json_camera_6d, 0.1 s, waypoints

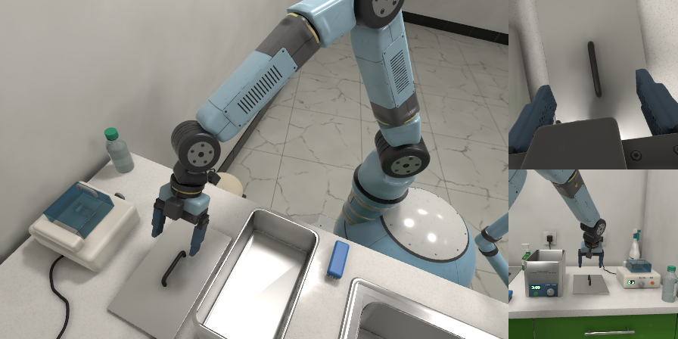R -172 153 653, -26 89 37, -90 -36 24, 87. Camera 1632, 6 -65 -76
{"arm": {"position": [-0.172, 0.153, 0.653], "rotation": [-0.344, 0.271, -0.899, -0.902, -0.363, 0.235], "gripper": 0.087}}

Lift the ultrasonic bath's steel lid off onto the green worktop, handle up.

{"arm": {"position": [-0.167, 0.122, 0.625], "rotation": [-0.344, 0.268, -0.900, -0.903, -0.357, 0.239], "gripper": 0.094}}
